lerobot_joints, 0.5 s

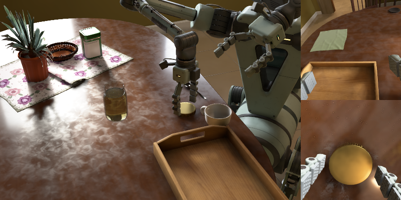R joints 128 55 -119 123 109 -82 -19, 431 -205 27, 0 0 -100, -98 17 0, 86. L joints 137 39 -104 116 -100 48 -119, 571 -15 296, 74 -47 -47, -53 -85 2, 116. Torso joints 192. Camera 1549 267 838, -74 -40 -55, -46 89 -3
{"right_j1.pos": 127.9, "right_j2.pos": 54.9, "right_j3.pos": -119.0, "right_j4.pos": 123.2, "right_j5.pos": 109.3, "right_j6.pos": -81.9, "right_j7.pos": -18.5, "right_grip.pos": 74, "left_j1.pos": 137.3, "left_j2.pos": 39.1, "left_j3.pos": -103.7, "left_j4.pos": 116.1, "left_j5.pos": -100.0, "left_j6.pos": 48.0, "left_j7.pos": -118.6, "left_grip.pos": 100, "t1.pos": 191.9}

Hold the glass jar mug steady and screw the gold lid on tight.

{"right_j1.pos": 127.1, "right_j2.pos": 54.7, "right_j3.pos": -119.9, "right_j4.pos": 123.6, "right_j5.pos": 108.1, "right_j6.pos": -80.6, "right_j7.pos": -18.1, "right_grip.pos": 40, "left_j1.pos": 137.3, "left_j2.pos": 39.2, "left_j3.pos": -103.7, "left_j4.pos": 116.2, "left_j5.pos": -100.1, "left_j6.pos": 48.0, "left_j7.pos": -118.5, "left_grip.pos": 100, "t1.pos": 192.4}
